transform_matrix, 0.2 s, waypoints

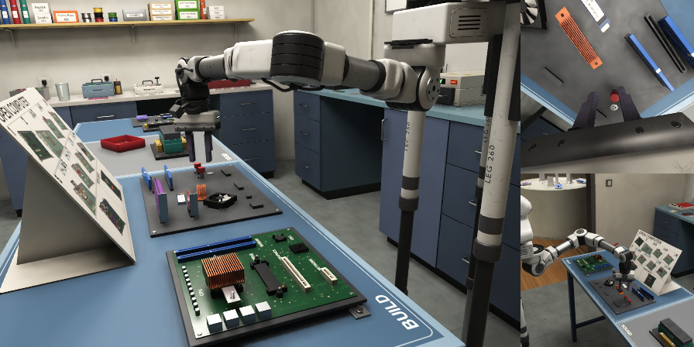R 735 -185 68, 1 3 -100, 90 -43 0, 35. Base. Camera 805 848 335, -21 -93 -30, -97 23 -5
matrix: 0.426 0.905 0.010 0.735 0.904 -0.426 0.028 -0.185 0.029 -0.003 -1.000 0.068; gripper: 0.035
base: 0.000 0.000 0.000

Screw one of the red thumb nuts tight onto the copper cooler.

matrix: 0.387 0.922 0.000 0.735 0.922 -0.387 0.004 -0.206 0.003 -0.001 -1.000 0.058
